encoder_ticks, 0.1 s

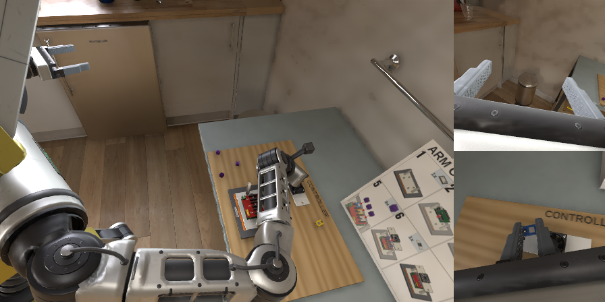R joints 72 44 -84 82 -141 56 63, 646 -277 56, 69 -12 -71, -17 -99 0, 19. L joints -20 23 65 142 -102 64 -18, 339 413 254, 99 -8 -14, -9 -100 -3, 110. Torso joints 343. Base. Camera 112 -441 726, 49 43 -76, 71 -71 5
2872,2549,1089,2986,446,2684,2765,19,1818,2304,2786,3668,885,2780,1839,110,343,0,0,2048

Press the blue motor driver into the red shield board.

2872,2619,1086,3068,500,2628,2668,0,1818,2304,2786,3669,884,2780,1840,110,343,0,0,2048
